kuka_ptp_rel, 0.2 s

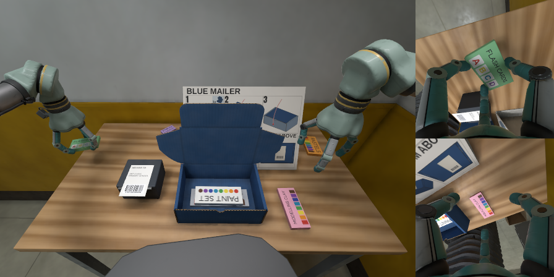R joints 110 68 -97 114 -119 119 -19, 413 -363 957, 0 0 -100, -90 -43 0, 100, tips 0 -58 146, 50 29 146, -50 29 146. L joints 94 42 -94 62 -122 110 -6, 606 366 888, 0 0 -100, 99 16 0, 65, tips 0 48 147, 31 -19 145, -32 -19 146. Torso joints 280. Base. Camera 109 -11 1322, 74 -9 -67, -12 -99 0

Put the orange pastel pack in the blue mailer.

R: PTP_REL {A1 0.02, A2 0.03, A3 0.01, A4 0.07, A5 0.00, A6 0.02, A7 0.03}
R: GRIP(100.1)
L: PTP_REL {A1 0.01, A2 0.06, A3 0.01, A4 0.11, A5 -0.01, A6 0.00, A7 0.05}
L: GRIP(49.7)
SET_base({forward -1.1, left -16.8, turn_left 5.15})
